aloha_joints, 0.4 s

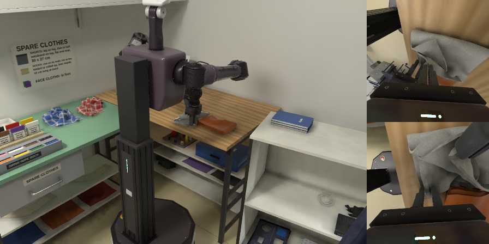R joints 87 15 -114 105 -61 -12 88, 370 10 829, 4 10 -99, 100 1 4, 18. L joints 102 41 -124 104 -44 27 71, 420 91 900, -23 -44 -87, 96 3 -27, 3. Torso joints 748. Base. Camera -988 -1050 1661, 69 58 -43, 65 -76 2
[1.776, 0.717, -2.168, 1.818, -0.772, 0.464, 1.243, 0.02, 1.513, 0.254, -1.981, 1.833, -1.067, -0.203, 1.527, 0.17, 0.748, 0.000, 0.000, 0.000]

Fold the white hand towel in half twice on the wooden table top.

[1.775, 0.716, -2.169, 1.816, -0.771, 0.464, 1.243, 0.05, 1.540, 0.260, -1.969, 1.904, -1.093, -0.212, 1.589, 0.23, 0.749, 0.000, 0.000, 0.000]
